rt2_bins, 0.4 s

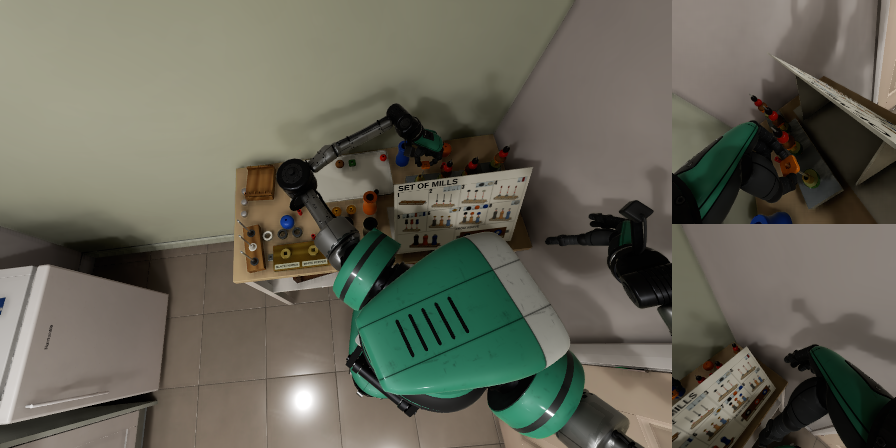R 328 -108 439, 16 52 -84, 87 -47 -13, 96, tips 15 -12 123, 21 106 124, 4 106 125, -13 107 122, -28 104 102. L 464 265 186, -8 -5 -100, -62 79 1, 13, tips 16 -27 124, 15 -64 125, 6 -45 63, -10 -43 56, -22 -41 51. Base. Camera -104 110 1070, 24 28 -93, 59 -80 -9

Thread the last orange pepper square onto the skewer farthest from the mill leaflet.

0 128 128 128 128 128 128 0 128 128 128 128 128 128 128 128 128 128 128 128 128 128 128 128 128 112 128 128 128 255 127 129 128 128 128 128 128 128 128 128 128 128 128 128 128 128 128 128
